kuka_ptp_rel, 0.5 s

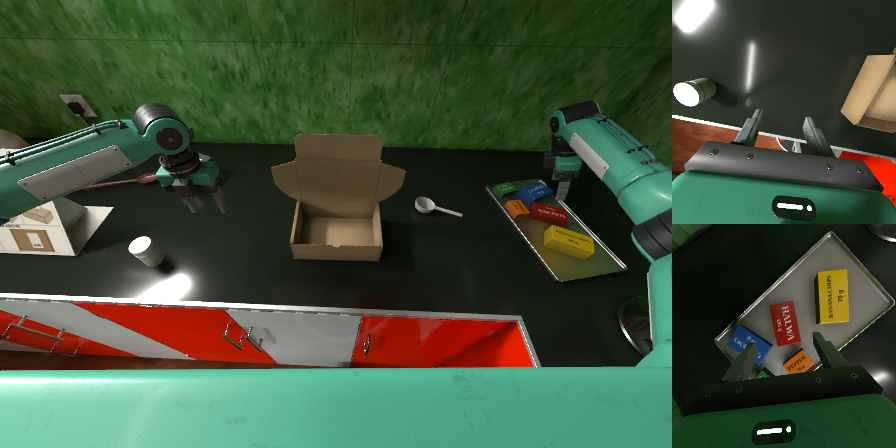R joints 70 48 -65 46 51 -95 107, 678 -661 128, -15 -37 -92, -93 38 0, 83. L joints 79 59 -81 110 84 -92 51, 547 307 189, 0 0 -100, 0 -100 0, 60. Torso joints 708. Base. Head 0 52. Camera 132 -1 652, 61 0 -79, -1 -100 0

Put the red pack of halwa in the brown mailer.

R: PTP_REL {A1 -2.31, A2 -2.03, A3 0.60, A4 -5.83, A5 -0.61, A6 4.38, A7 -0.98}
